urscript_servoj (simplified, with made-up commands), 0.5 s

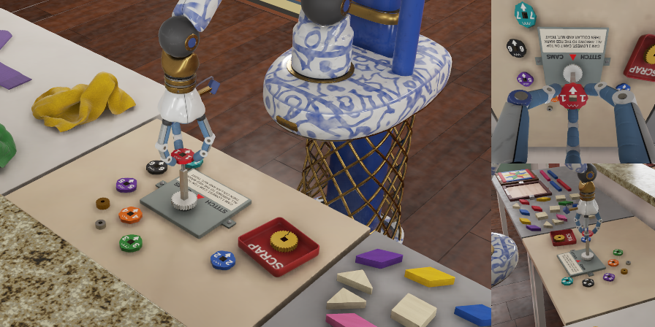R joints -7 31 -7 104 6 45 -64, 524 8 145, 1 0 -100, 49 87 1, 42, tips 0 -29 146, 25 14 146, -25 14 146. Torso joints 489. Base. Camera 1387 925 980, -62 -54 -56, -66 75 2
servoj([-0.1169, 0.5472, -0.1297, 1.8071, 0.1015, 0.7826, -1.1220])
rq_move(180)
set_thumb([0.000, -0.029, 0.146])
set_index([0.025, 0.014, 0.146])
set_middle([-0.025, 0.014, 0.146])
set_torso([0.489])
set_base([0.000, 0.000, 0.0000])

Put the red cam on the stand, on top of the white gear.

servoj([-0.1110, 0.5935, -0.1206, 1.8207, 0.1077, 0.7222, -1.1257])
rq_move(206)
set_thumb([0.000, -0.014, 0.141])
set_index([0.006, 0.003, 0.138])
set_middle([-0.006, 0.003, 0.138])
set_base([0.000, 0.000, -0.0003])
